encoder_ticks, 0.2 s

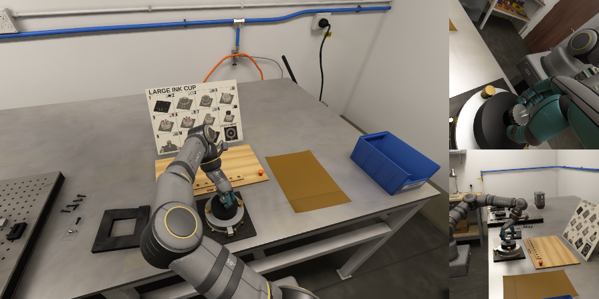R joints 124 -62 101 85 36 110 135, 415 27 105, 0 0 -100, -96 -29 0, 31, tips 12 18 104, 21 62 105, 6 62 105. Torso joints 579. Base. Camera 21 137 660, 73 -21 -65, -27 -96 0
3461,1339,3195,3021,2456,3298,3587,31,12,18,104,21,62,105,6,62,105,579,0,0,2048

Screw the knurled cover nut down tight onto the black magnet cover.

3460,1340,3195,3023,2456,3297,3586,36,12,15,104,20,64,105,6,63,105,579,0,0,2048
